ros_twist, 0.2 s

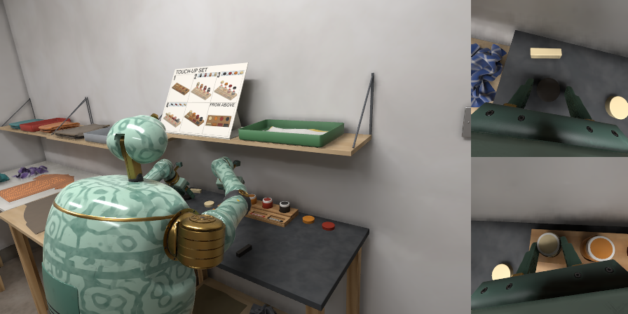R 695 129 45, 54 16 -83, 28 -96 0, 42. L 633 390 21, 56 -1 -83, -1 -100 0, 63. Base. Camera -309 -704 613, 74 61 -28, 61 -79 -9

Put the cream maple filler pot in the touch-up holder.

right_twist: {linear: {x: 0.000, y: 0.000, z: 0.000}, angular: {x: 0.00, y: 0.00, z: 0.00}}
right_gripper: {position: 0.033}
left_twist: {linear: {x: 0.003, y: 0.001, z: -0.016}, angular: {x: 0.00, y: 0.00, z: 0.00}}
left_gripper: {position: 0.063}
cmd_vel: {linear: {x: 0.000, y: 0.000}, angular: {z: 0.00}}
